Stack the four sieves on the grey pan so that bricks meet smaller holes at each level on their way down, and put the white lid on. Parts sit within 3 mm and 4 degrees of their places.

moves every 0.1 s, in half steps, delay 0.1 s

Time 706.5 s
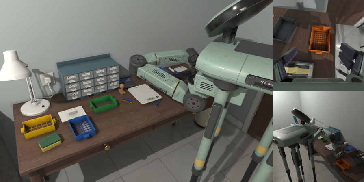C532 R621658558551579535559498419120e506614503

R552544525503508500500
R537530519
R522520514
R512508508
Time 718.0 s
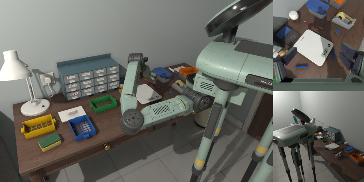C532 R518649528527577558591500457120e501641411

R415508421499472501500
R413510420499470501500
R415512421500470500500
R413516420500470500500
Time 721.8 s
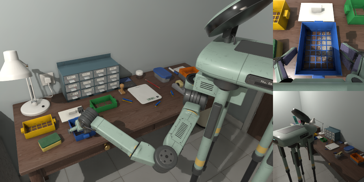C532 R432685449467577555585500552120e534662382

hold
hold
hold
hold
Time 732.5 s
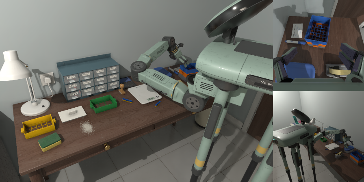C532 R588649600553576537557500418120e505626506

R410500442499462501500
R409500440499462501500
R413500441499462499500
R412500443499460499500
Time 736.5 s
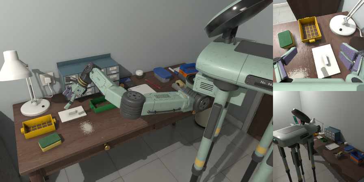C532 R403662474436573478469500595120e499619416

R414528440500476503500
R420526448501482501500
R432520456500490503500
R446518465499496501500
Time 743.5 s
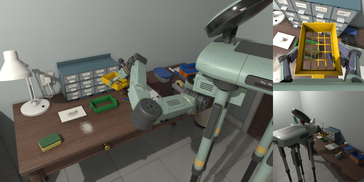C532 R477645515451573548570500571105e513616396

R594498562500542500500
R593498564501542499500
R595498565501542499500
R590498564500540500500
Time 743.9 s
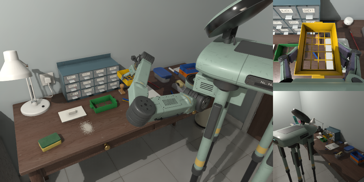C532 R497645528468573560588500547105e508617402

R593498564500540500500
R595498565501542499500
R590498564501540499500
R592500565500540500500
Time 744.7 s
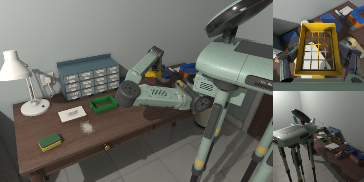C532 R535645555506574567600501490105e494616431

R590500567500540500500
R588498567500540500500
R586498566501540499500
R588498567501540499500
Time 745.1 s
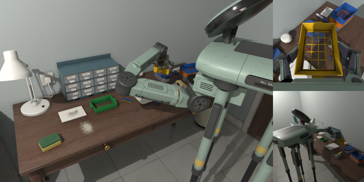C532 R554644569525574562593500462105e491616453

R588498567501540499500
R589498568500540500500
R585500567501540501500
R586498569503540500500
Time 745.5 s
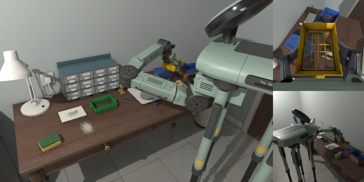C532 R572644583542574552578500437105e493619478

R586498571501540499500
R585498570500536500500
R588498573500532500500
R585498570503524500500
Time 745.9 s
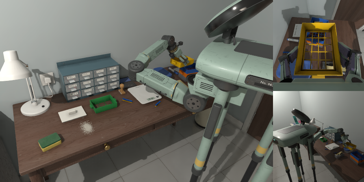C532 R591644598555574537556499417105e503623502

R581498569503518500500
R569498561503512500500
R555498549
R537500533500502500500
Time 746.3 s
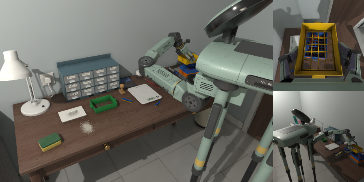C532 R607644612560574530545500411105e518623520

R524498521500500500500
R509498511
hold
hold
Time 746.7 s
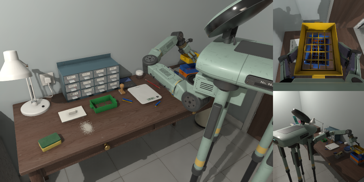C532 R611644616560574530545500411105e525622526

hold
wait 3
R506510502500502500500
R509524505501504499500
R513538509501508499500
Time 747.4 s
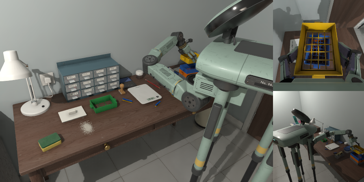C532 R612645616560574530544500410105e525623526

R512546511501510499500
R509542508499508499500
R506534505500506500500
R501524501
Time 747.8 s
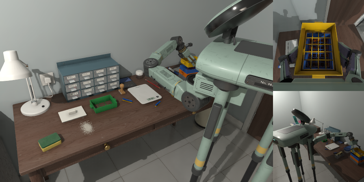C532 R614654618563573526539499408105e527629528

R500520500
R500518500
R500516500
R500512500
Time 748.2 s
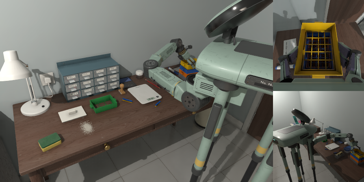C532 R614658618563574526538500407105e527631528

R500510500
R500506500
hold
hold
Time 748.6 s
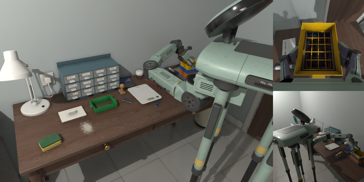C532 R614660618563573526538500407105e526632528

R500502500500500500515
hold
hold
hold
hold
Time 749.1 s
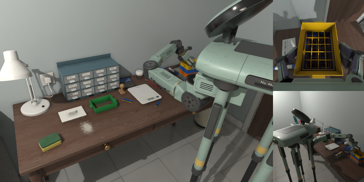C532 R614660618563573526538500407116e526632528

hold
R500498500
R500486500
R500470500
R497452497
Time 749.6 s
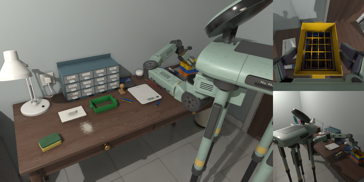C532 R614659618563573526538500407120e526632528

R491440495
R478442486500496500500
R462452477500494500500
R441474461500488500500
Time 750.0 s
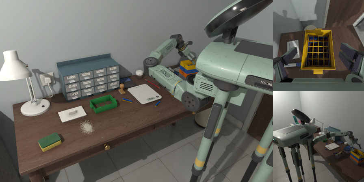C532 R612648616562573526539500408120e526626527

R423488451500480500500
R412500443497472500500
R407504439497466500500
R407506439499462501500
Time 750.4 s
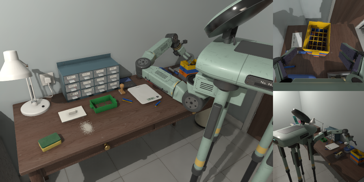C532 R597645607558574535551500414120e512623514

R412504443500462500500e440486402
R415502446499462501500e452486407
R419502447497462500500e460480406
R419504447497462500500
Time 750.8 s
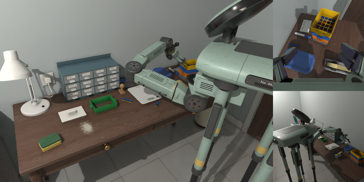C532 R579645595546574550573500432120e499620493

R420504448499462501500
R423504451499460501500
R428502455499462501500
R428502455499462499500
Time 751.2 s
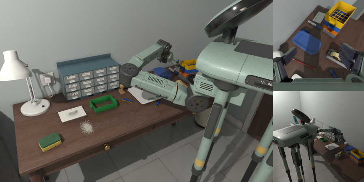C532 R562646584530574560589500455120e493615473

R429502456499462499500
R432504456499460501500
R434502457499460501500
R435502459499462501500
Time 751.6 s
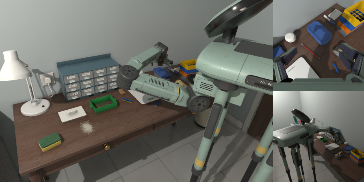C532 R547647574512574566598500482120e493610457

R434502457497460500500
R437502457497460500500
R438502458499460501500
R438504461499460501500
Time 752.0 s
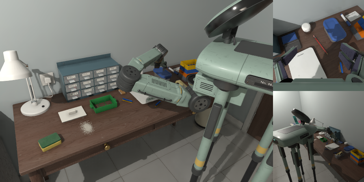C532 R534647565493575566599500511120e494605446

R443504462499462499500e510490471
R443502462499460499500e497514479
R441502461499460501500e495518485
R443502462499460501500
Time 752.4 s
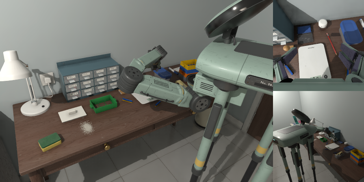C532 R521648557475575561592499538120e496604439

R445502462499460501500
R445502462499460501500
R447502463500460500500e501502496
R448502465499460499500e492520503
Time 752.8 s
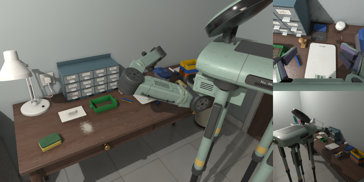C532 R509648549459575551578500563120e497603436

R448502465499460499500e496510504
R448502465497462500500e503492503
R450504466499462501500
R450506466499460501500
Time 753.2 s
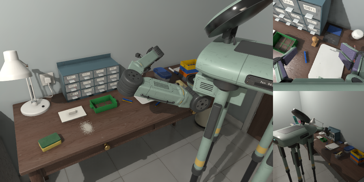C532 R499648542447576537557500582120e496604435

R451508465500460500500
R453510466499460499500
R454512467499460499500
R456514469499460501500
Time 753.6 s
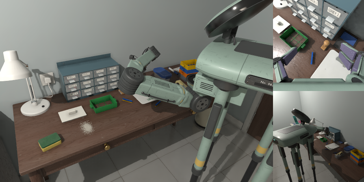C532 R488650534439576521532500595120e497602436

R457516467499460501500
R458518468500460500500
R458520468500460500500
R460522470500460500500
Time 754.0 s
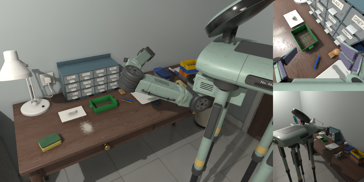C532 R479653528436576502503500600120e497601439

R463522472500462500500
R461524471500462500500e497502519
R460528470500462500500e498498517
R454536467500462500500e495506514
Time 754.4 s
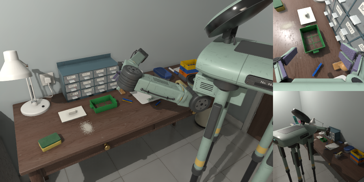C532 R471658522438577484474500597120e496602443

R451542465500466500500
R453544466500474500500
R458540468500484500500
R469530478500492500500
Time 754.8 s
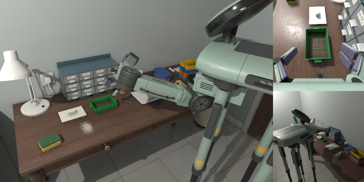C532 R461666515444577469452500588120e495605444

R478518486
R490510494
R497504497500500500500
R500500500
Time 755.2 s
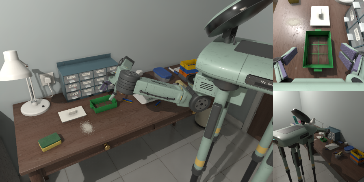C532 R456671511445577467448500586120e494608443

hold
hold
R497510497
R495522493
R495534493
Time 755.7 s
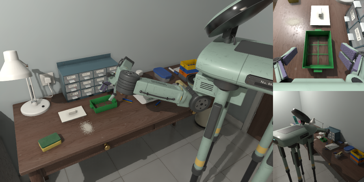C532 R455672511445577467448500586120e494608442

R497538495
R499540499
R500540500
R501534501
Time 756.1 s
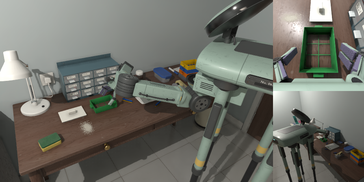C532 R455680510445577467448500586120e493612442

R500524500
R500514500
hold
hold
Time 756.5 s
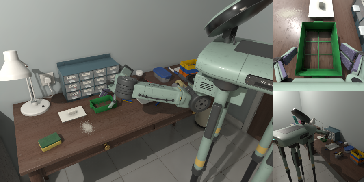C532 R455685510445577467448500586120e492615443

hold
R500500500500498500477
hold
hold
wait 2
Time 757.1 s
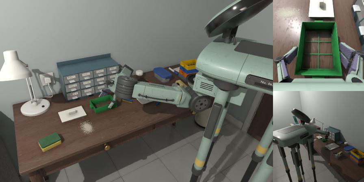C532 R455685510446577466448500585110e492615443

hold
hold
hold
R500494500
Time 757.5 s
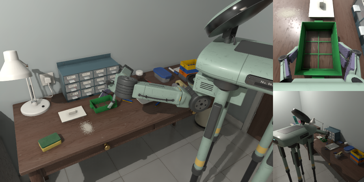C532 R455685510446577466448500585105e492615443

R500484500
R500468500
R501454499
R500446500501500501500
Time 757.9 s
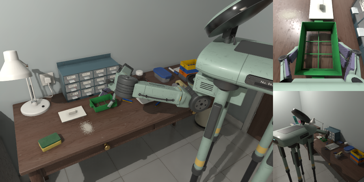C532 R455682510446577466448500585105e492613443

R500446500
R500454500
R500468500
R500480500500500500500
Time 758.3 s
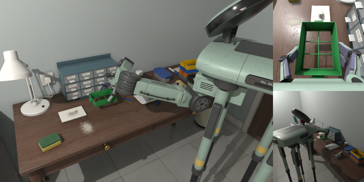C532 R455671510445577467448499585105e494608441

hold
hold
hold
R506490505
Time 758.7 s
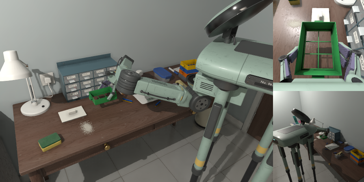C532 R455669510445577467448499585105e495606441

R516476512500502500500
R528460520500504500500
R538450526500506500500
R549438535500514500500
